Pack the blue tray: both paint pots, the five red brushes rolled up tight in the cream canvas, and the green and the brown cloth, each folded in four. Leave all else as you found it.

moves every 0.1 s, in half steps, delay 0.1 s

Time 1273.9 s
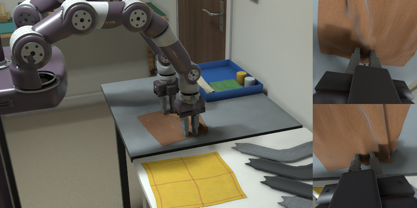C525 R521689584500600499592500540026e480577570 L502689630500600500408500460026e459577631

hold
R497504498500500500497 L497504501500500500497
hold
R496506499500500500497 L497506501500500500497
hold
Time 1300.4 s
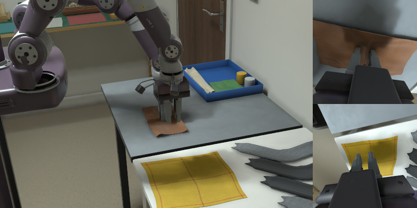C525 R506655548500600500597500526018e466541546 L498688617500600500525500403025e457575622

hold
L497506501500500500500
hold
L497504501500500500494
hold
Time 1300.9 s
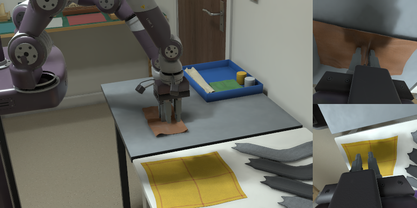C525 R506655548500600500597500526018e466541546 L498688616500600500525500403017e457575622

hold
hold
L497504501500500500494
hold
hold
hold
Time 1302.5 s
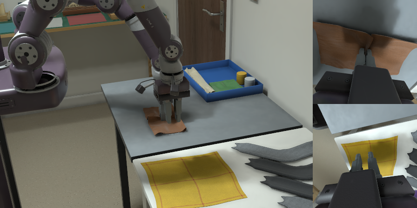C525 R506655548500600500597500526018e466541546 L498688616500600499525499403006e457575622

hold
hold
hold
L496506502
hold
hold
L496504502
hold
hold
hold
hold
hold
L496506502
hold
hold
L496504502
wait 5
L496506502
hold
hold
L496504502
hold
hold
hold
hold
L496506502
hold
hold
L496504502
hold
hold
hold
hold
L496506502
hold
hold
L496504502
hold
hold
hold
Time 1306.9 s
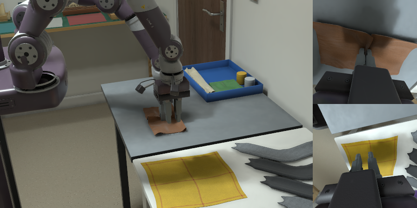C525 R506655548500600500597500526018e466541546 L498688617500600499525499403006e457575622

hold
L496506502
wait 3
L496504502
hold
hold
L497500501
L497502501
L496502502500500500495
hold
L497500501
hold
hold
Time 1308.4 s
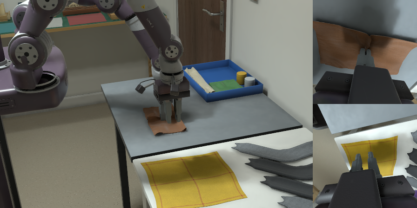C525 R506655548500600500597500526018e466541546 L498688616500600499525499403002e457574622

hold
L496498502
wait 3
L497496501
L497494501
L497490501
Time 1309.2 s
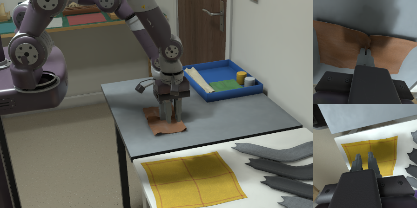C525 R506655548500600500597500526018e466541546 L498688617500600499525499403002e457574622

L499488502
L499484502
L499482502
L497480501
L497480501502500501500
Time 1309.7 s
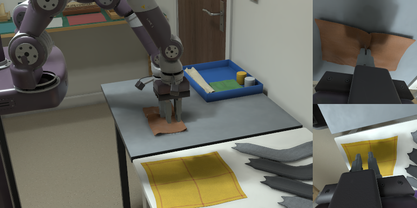C525 R506655548500600500597500526018e466541546 L498684617500600499525499403002e456571622

L497482501
L498484499
L497488501
L499492502
hold
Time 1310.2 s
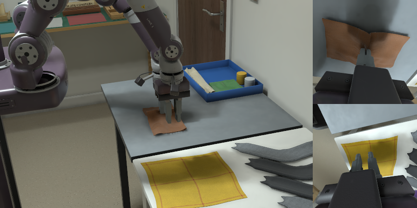C525 R506655548500600500597500526018e466541546 L498681617499600500525500403002e456568622

hold
hold
L497494501
L497490501
L497482501
L497476501
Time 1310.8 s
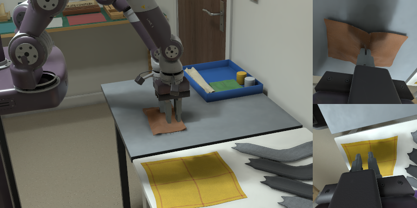C525 R506655548500600500597500526018e466541546 L498679617500600500525500403002e455567622

L499472502
L499468502
L497466501
L497466501
L497466501
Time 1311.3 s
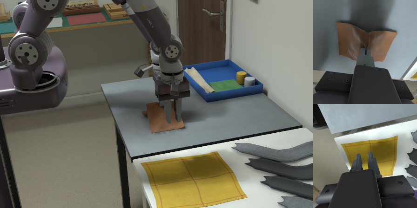C525 R506655548500600500597500526018e466541546 L498671617500600500525500403002e453561623

L498466503
L498466503500498500500
L498466506
L497468508
L497468508
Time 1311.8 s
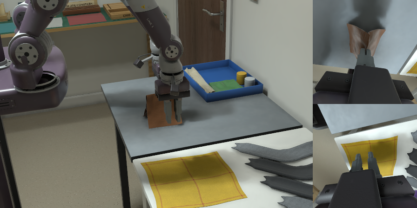C525 R506655548500600500597500526018e466541546 L498663618500600500526500403002e450554624

L499468509
L500468512
L497470512
L497470512
L498472511
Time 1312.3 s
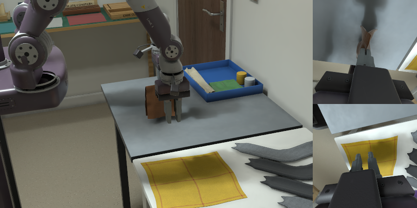C525 R506655548500600500597500526018e466541546 L498655620500600500526500404002e448549625

L501474510
L499482509
L498488506
hold
L497496501
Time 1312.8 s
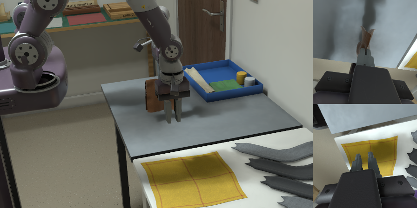C525 R506655548500600500597500526018e466541546 L498651622500600500526500403002e447547627

hold
hold
hold
hold
hold
